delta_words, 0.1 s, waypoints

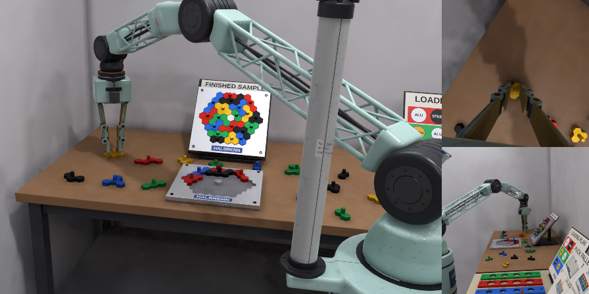R -350 568 1556, 0 100 0, 93 0 36, 26. Base. Camera 609, 2 34 94, 100 -5 0

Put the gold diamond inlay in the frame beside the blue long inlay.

R right 0 tipaway 0 close 26 B500500500
